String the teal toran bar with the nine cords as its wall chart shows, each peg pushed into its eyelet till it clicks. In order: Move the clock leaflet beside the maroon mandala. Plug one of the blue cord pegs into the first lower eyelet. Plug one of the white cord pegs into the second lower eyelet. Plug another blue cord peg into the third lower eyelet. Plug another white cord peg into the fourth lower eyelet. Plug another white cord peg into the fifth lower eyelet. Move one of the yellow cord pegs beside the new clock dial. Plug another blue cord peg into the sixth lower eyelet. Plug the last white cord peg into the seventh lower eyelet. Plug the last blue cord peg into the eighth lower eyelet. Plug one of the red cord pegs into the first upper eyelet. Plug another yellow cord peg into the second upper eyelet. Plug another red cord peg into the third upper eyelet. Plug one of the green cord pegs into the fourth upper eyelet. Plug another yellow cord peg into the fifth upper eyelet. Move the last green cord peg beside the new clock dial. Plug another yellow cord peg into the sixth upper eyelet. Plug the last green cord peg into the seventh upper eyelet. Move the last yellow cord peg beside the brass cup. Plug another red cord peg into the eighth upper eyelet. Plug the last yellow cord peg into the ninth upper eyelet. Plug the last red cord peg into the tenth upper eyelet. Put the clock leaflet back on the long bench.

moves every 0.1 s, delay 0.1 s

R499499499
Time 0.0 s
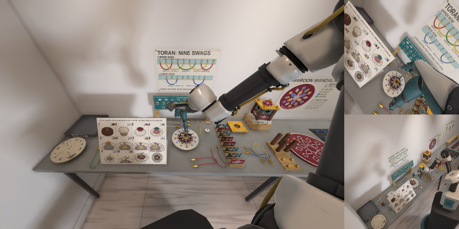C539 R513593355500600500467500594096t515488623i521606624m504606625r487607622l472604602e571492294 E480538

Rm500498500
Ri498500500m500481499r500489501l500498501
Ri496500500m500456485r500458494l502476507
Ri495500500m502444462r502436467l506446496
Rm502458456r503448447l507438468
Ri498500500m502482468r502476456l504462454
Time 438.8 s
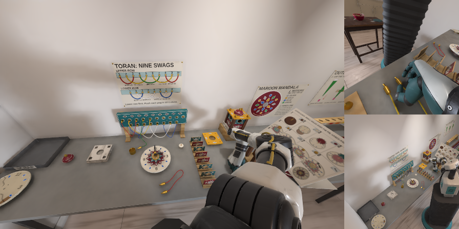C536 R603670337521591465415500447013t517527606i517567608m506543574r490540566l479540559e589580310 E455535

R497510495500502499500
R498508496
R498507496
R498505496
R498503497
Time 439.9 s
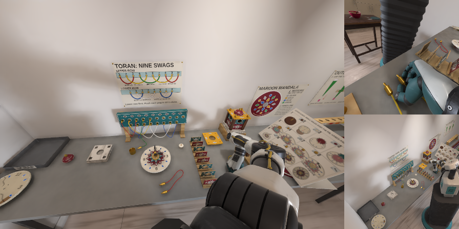C536 R603677335521591465414500449010t518529606i518565608m506543574r490540566l479540559e586589308 E455535

Ri500495500
Ri500495500
Rt500498500i500495500
Ri500499500
Rt501503498i501497498r500500499
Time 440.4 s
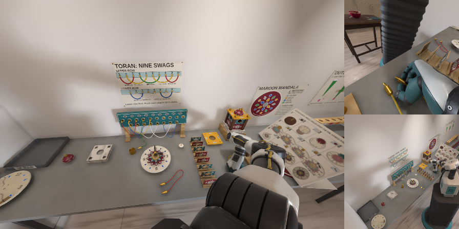C536 R603677335521591465414500449005t517531606i518558608m506543574r490540566l479540559e586589308 E455535

Rt501507497i501495496m500500497r500500497l500500497
Rt501509497i502493496
R498494499t500503499i501496498m500500497r500500497
R499489500501500500500t500502500i500496499m500500497r500500497l501501498
R499483502m500500497l501501498
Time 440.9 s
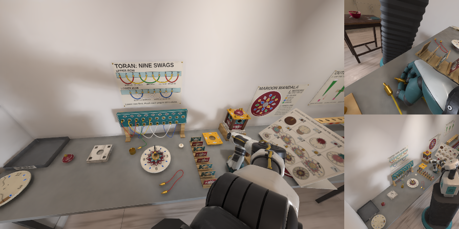C536 R603677335521591465414500449001t518534605i519557607m506544571r490540562l479540556e586588308 E455535

R498480503m500500497r500500497l500501498
R493478506499501499500m500500497r500500497l500500498
R487476510498502498500
R479473513496503497500m500500497r500501498l500501498
R472469514495503497500
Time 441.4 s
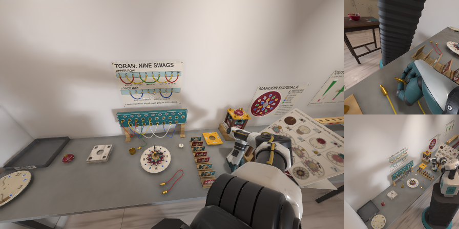C536 R601668339522591463413501450002t518534606i518558608m506544566r490540559l479541553e588580311 E455535

R466465514495503497500
R463462514495503497500m500501499r500501499
R460460515494504496500
R456457517494504494500t500503498i501495497r499501499
R454454519495505493500t500502499r499501499
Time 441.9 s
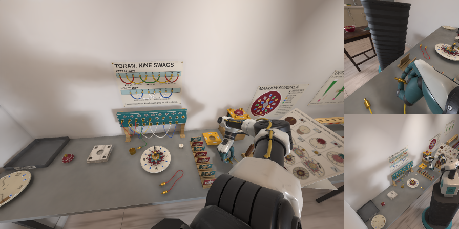C536 R585652347525585454411502455002t518534606i518558608m506544564r490542557l478542552e587568317 E455535

R453450520496505492500i501496498
R453449518497506492500i501495498
R453448517499507492500t500503498i501494497l500500499
R454447515501507493500t500504498m500500499r500501499
R455446513502508493500t500505497i501493496
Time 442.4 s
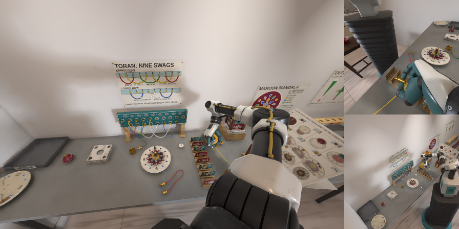C536 R564629357531579448408512463002t518534606i518557608m506545564r490542556l478542551e583560322 E455535

R456446511504508494500t501506497i502492495
R458447509506509494500t501507497i502491495
R461449507507511495500
R465452505507513495500t501508497i501490495
R466456504506515495500
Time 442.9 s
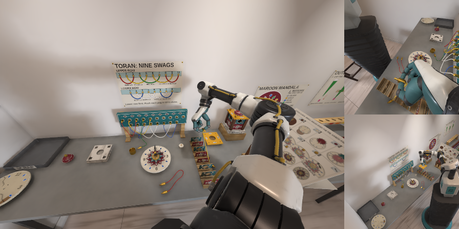C536 R544605363532580450405524478001t517534606i519557608m506545563r490543556l478542551e582554323 E455535

R467460503506518494500
R466464504506522494500
R466466506507525494500
R466471507506527495500
R468478508504529495500
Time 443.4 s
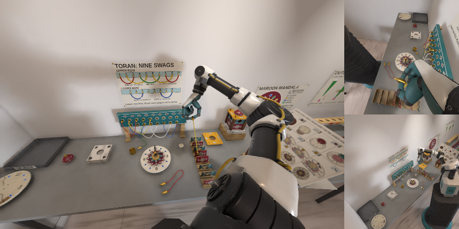C536 R528587366523583449407533513001t517534606i518557608m506545563r490543556l478542551e582555324 E455535

R469485511502532495500
R469489514501536496500
R468491517500539497500
R467493519499541498500
R467496522498542500500
